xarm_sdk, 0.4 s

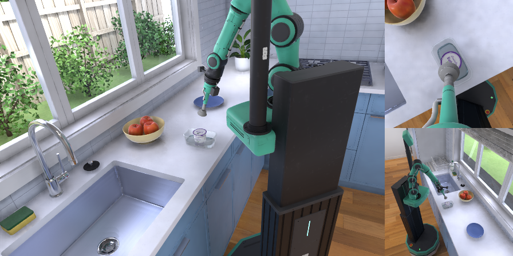R 348 228 1089, 26 21 -94, 33 -94 -12, 40. Camera -718 571 1632, 85 -23 -48, -31 -95 -9
arm.set_servo_cartesian([348.4, 228.5, 1089.4, -172.8, -18.4, 17.1])
arm.set_gripper_position(850)

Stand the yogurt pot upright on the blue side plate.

arm.set_servo_cartesian([348.7, 229.2, 1051.9, -172.8, -18.4, 17.1])
